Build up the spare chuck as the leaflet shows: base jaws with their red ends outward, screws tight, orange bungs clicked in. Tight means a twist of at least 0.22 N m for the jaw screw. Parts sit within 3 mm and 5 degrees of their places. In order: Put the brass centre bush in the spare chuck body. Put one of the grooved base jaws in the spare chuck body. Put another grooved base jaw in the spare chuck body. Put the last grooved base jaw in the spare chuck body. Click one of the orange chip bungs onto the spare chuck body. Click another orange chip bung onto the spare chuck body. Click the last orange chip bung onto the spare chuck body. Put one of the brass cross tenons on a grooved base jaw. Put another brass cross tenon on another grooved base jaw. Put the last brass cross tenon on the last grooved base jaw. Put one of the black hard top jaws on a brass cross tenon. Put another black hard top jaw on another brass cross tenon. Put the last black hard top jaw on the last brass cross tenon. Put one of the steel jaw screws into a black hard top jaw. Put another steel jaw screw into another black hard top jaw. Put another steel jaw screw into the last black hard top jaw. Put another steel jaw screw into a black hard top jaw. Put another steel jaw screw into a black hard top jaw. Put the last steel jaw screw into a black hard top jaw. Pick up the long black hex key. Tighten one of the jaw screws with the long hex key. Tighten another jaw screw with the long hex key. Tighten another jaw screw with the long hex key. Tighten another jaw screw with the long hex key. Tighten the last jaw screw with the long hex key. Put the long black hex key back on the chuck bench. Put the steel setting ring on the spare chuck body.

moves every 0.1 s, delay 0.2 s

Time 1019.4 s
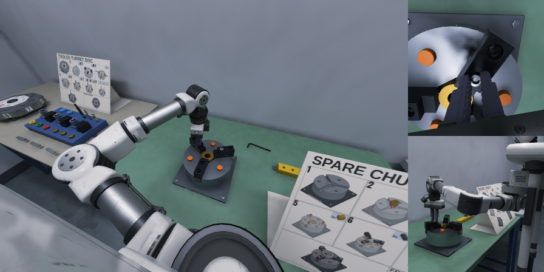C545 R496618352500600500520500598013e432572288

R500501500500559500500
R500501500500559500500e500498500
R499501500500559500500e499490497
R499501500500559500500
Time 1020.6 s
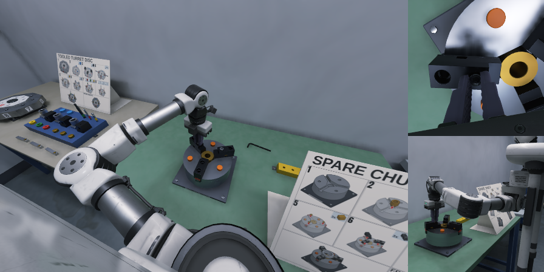C545 R495619352500600500582500443013e432574288

R500498500
R500497500
hold
hold
hold
R500497500500500500517
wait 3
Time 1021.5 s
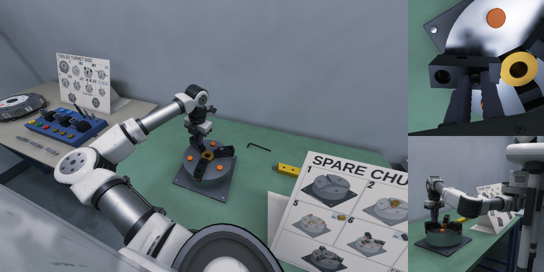C545 R495618352500600500582500443013e432574287

hold
hold
hold
hold
R501495500
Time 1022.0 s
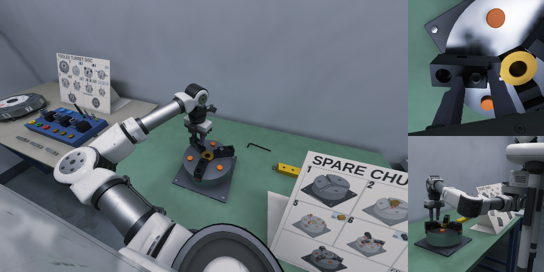C545 R495618352500600500582500443030e432574288

R505489499
R517483497500497500500
R533482495500495500522
R550486492500492500500
R562493490500489500500
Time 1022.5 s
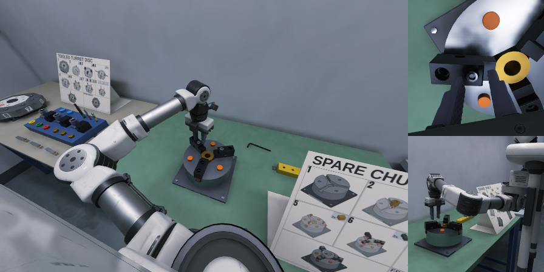C545 R498614351500600500583500444030e433572289

R568499489500488500500
R569503489500487500500
R568506489500486500500
R568508489500485499500
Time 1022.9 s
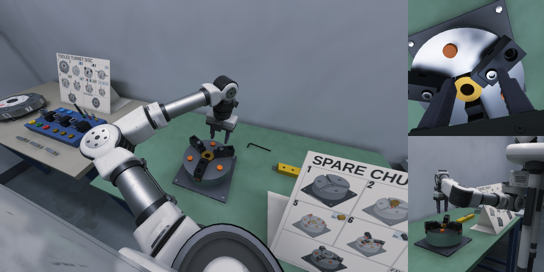C545 R522610348500600500590500457052e444566302

R567511489500486499500
R567514489500486499500
R566516489500486499500
R566518489500486499500
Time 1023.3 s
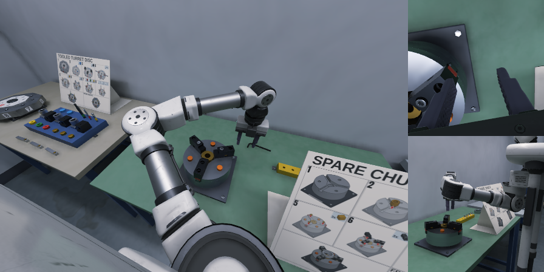C545 R550613343500600500597500476052e463563316

R566518490500486499500
R566518490500487500500
R566518489500488500500
R566517489500489499500
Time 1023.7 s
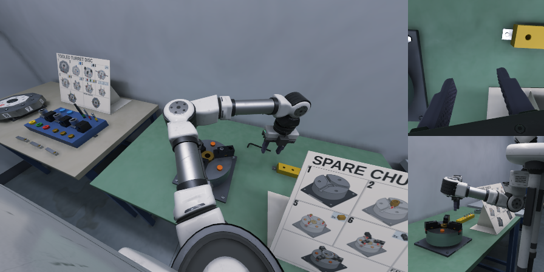C545 R577620339500600500600500496052e487564326

R565516489501490499500
R562514490501491499500
R550511492500493499500
R534508495500495499500
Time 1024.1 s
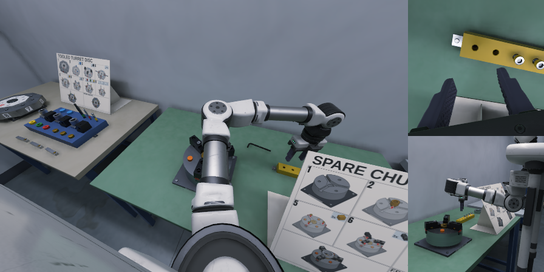C545 R604627334500600500599500512052e514566329

R517504498
hold
hold
hold
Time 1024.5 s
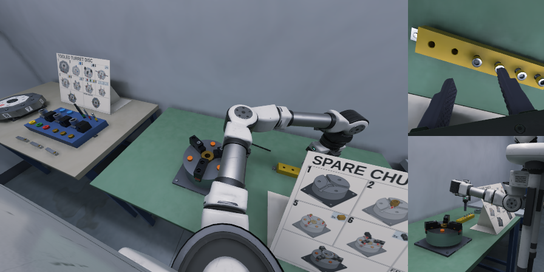C545 R620631332500600500598500519052e529569327

hold
R500506501500500500480
R500513501
R500522501
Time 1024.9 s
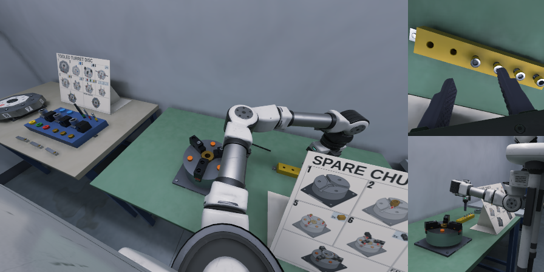C545 R620631332500600500598500519052e529569327

R500525501
R499524501
R500518501
R500512500
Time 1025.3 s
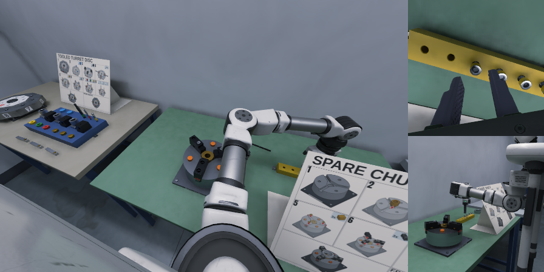C545 R620639332500600500598500519032e529573328

R500507500
R500504500
hold
R500500500
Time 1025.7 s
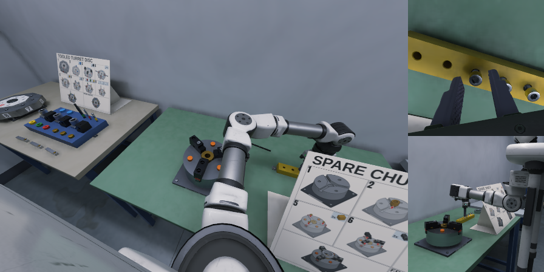C545 R620644332500600500598500519032e529576328

hold
R500499500500500500468
hold
R500500500
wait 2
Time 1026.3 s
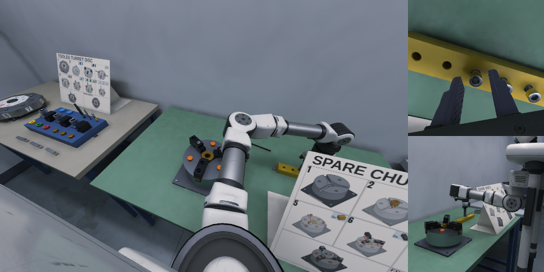C545 R620645332500600500598500519032e529576328

hold
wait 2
R500497500
R500492500
R500483500
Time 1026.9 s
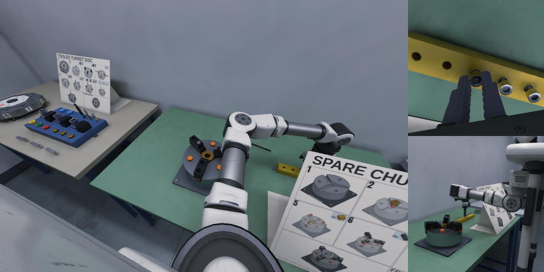C545 R620645332500600500598500519015e529576328

R500476500
R500471500
R499469500500498501500
R493470500500489500500
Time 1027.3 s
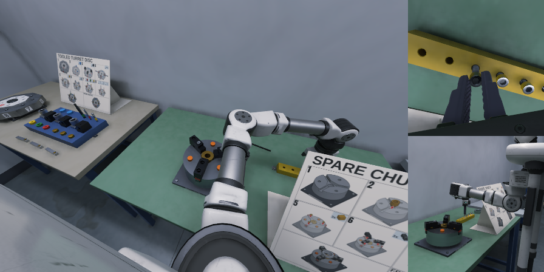C545 R620638332501600500598500519015e529573328

R485475500500478500500
R473482500500464500500
R463487500500452500500
R456489500499445500500
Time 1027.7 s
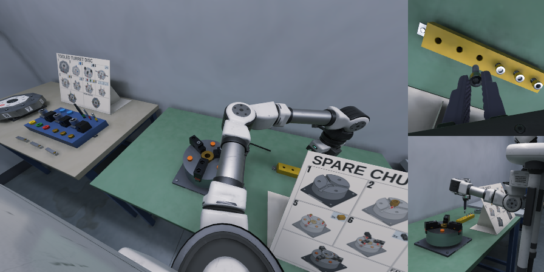C545 R617627332500600500594499534015e526566327

R452488500499443500500
R448487500499442500500
R446487499499442500500
R444487498499442501500e446483488
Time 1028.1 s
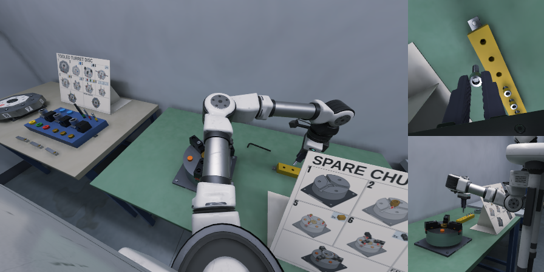C545 R600621332501600500547499588015e509559327

R442487499500442501500e445494487
R440487499500442501500e443497484
R439487499500443500500e442503481
R439487498499443500500e444496474
